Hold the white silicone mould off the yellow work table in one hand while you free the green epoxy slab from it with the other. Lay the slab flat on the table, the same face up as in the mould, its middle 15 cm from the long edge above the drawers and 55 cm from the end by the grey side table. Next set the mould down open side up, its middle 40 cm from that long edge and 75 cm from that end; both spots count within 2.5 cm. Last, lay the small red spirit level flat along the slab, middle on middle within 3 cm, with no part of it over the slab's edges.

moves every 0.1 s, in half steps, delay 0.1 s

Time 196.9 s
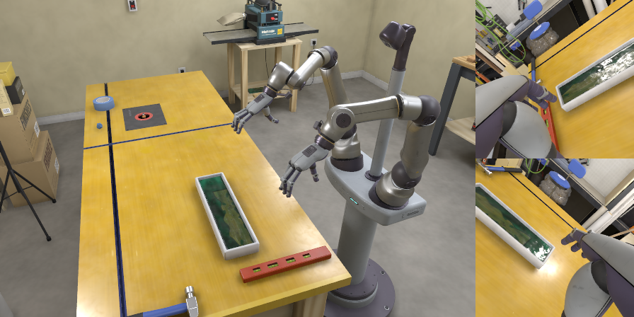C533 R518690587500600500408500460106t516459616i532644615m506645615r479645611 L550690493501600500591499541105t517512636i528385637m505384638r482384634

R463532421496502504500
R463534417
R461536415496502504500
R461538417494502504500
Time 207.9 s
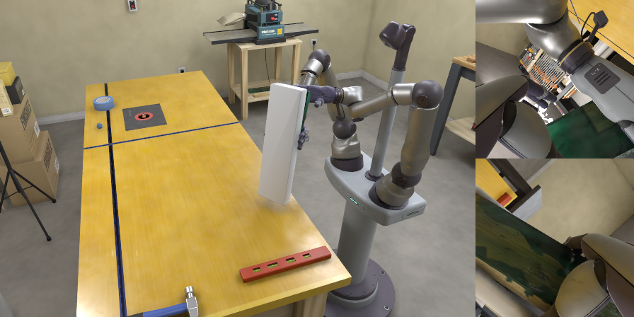C533 R539673543443483420580510441106t531489635i530627630m506622633r482621630 L560650569438479424578500437105t517512636i528385637m506384638r482384634

Rt490533502i498474507
hold
hold
R500492500 L487524483490498505500
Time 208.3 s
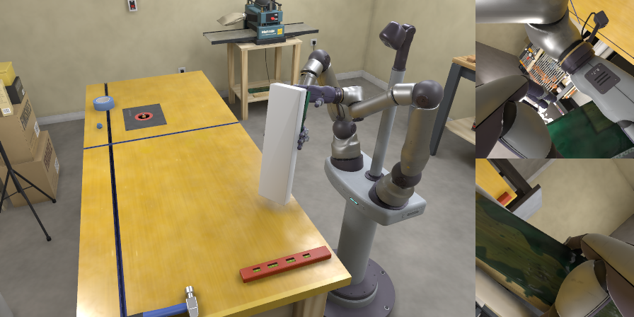C533 R538673543443483420580510441106t531489635i530627630m506622633r482621629 L560650569438479424578500437105t517512636i528385637m505384638r482384634

L471546466483494509500
L464538457
L466514457496498502500
L471504462
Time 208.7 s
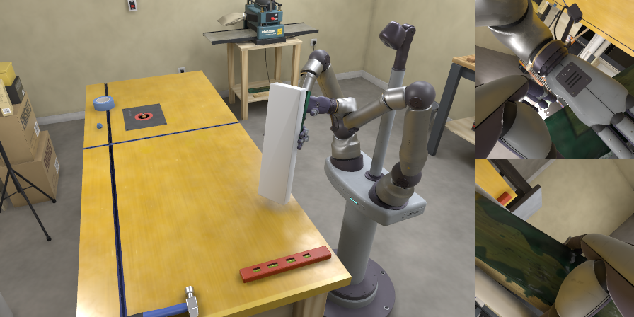C533 R539673543443483420580510441106t531489635i530627630m506622633r482621629 L555656562441471424579498439105t517512636i528385637m506384638r482384634

L478502472t500498501i500503501m500503500r500503500
L489498483t500493502i500504501m500502500
L493498491t500499500i500502500m500502500r500502500
L498498496t500499500m500501500r500501500
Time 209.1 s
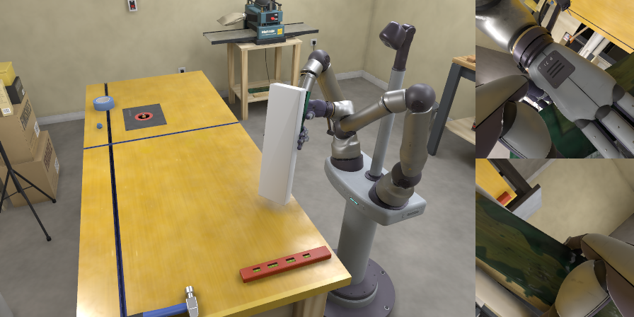C533 R538673543443483420580510441106t531489635i530627630m505622633r482621629 L551656557442471424579499439104t517508637i528388638m505386638r483387634

Lt500502500i500499500
hold
Lt500495500i500504500m500503500r500503500
L500500500t500496500m500505500r500505500
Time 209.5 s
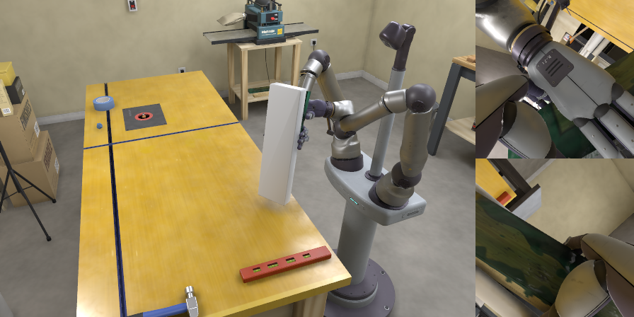C533 R538673543443483420580510441106t531489635i530627630m505622633r482621629 L550656556441471424579498439105t517510636i528387638m506387638r483387634

Lt500498501i500504500m500505500
Lt500501501i500498500m500505500r500505500
Lm500505500r500505500
Lt500493502i499507501m500502500r500501500
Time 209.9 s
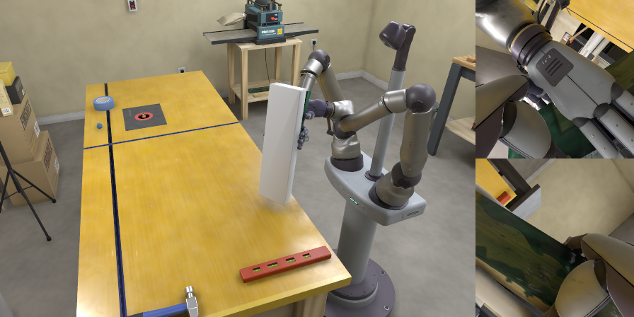C533 R538673543443483420580510441106t531489635i530627630m505622633r482621630 L550656556441471424579498439101t517509637i528390638m506392638r483392634

Lt500475504i499518502m500507500r500504501
Lt501458503i498525502m500512500r500507501
Lt502455501i498525501m500514500r501508501
Lt502455500i498526500m500516499
Li498526500
Lr500508501
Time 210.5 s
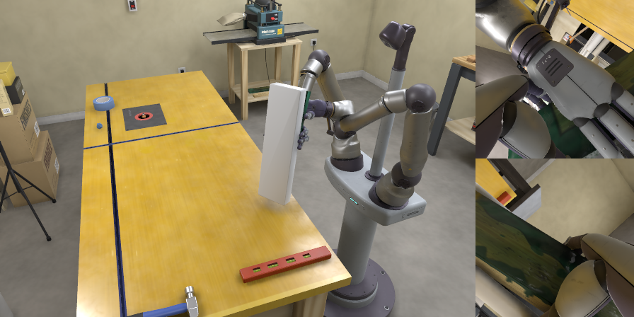C533 R538673543443483420580510441106t531489635i530627630m505622633r482621630 L550656556441471424579498439093t517504638i528394638m506394638r483394634

hold
hold
L502490504
L505476508500500500500
R502496500502502498500 L509456511502500500500
